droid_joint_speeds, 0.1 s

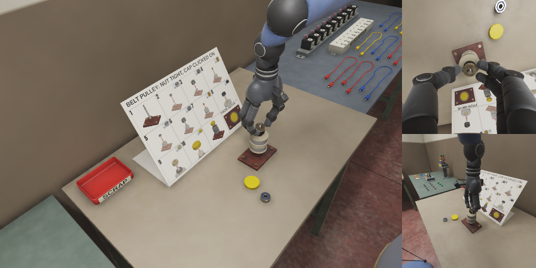R joints 135 46 -120 129 -75 25 103, 590 -246 140, 1 0 -100, 42 91 0, 32, tips 0 -28 176, 15 26 178, -15 27 178. Torso joints 540. Base. Camera 276 385 743, 49 -55 -67, -78 -62 -7

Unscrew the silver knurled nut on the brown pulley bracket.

[-0.02, -0.03, 0.01, 0.00, -0.02, -0.01, 1.81, 0.79, 0.000, 0.000, 0.000, 0.000, -0.010, -0.001, 0.000, -0.011, 0.000, 0.002, 0.000, 0.000, 0.00]
